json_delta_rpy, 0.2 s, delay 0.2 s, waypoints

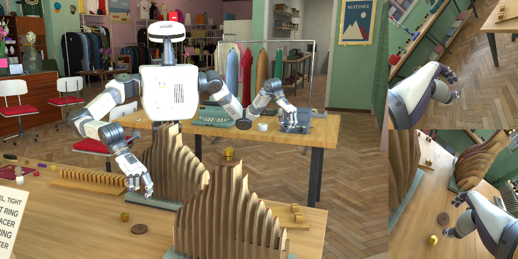R 696 -209 128, 0 0 -100, 76 65 0, 71, tips 15 4 124, 24 90 125, 7 89 125, -10 40 66, -21 39 59. L 284 546 207, 0 0 -100, -88 -47 0, 23, tips 15 -28 124, 23 -66 126, 6 -66 125, -10 -40 66, -22 -39 60. Base. Camera 1807 -250 637, -94 20 -26, 21 98 -1

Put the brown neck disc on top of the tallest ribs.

{"right": {"position": {"x": 24.3, "y": -0.9, "z": -57.9}, "rotation": {"roll": 0.0, "pitch": -0.3, "yaw": -1.3}, "thumb": {"thumb_x": 0.1, "thumb_y": 0.1, "thumb_z": 0.0}, "index": {"index_x": 0.0, "index_y": 0.2, "index_z": 0.0}, "middle": {"middle_x": -0.1, "middle_y": 0.1, "middle_z": 0.0}, "ring": {"ring_x": -0.1, "ring_y": 0.1, "ring_z": 0.0}, "little": {"little_x": 0.2, "little_y": 0.0, "little_z": -0.2}}, "left": {"position": {"x": -0.2, "y": 0.0, "z": -0.5}, "thumb": {"thumb_x": 0.1, "thumb_y": 1.0, "thumb_z": 0.1}, "index": {"index_x": -0.7, "index_y": -0.1, "index_z": 0.0}, "middle": {"middle_x": -0.9, "middle_y": 0.2, "middle_z": 0.1}, "ring": {"ring_x": -0.5, "ring_y": 0.4, "ring_z": 0.8}, "little": {"little_x": 0.2, "little_y": 0.0, "little_z": 0.1}}}
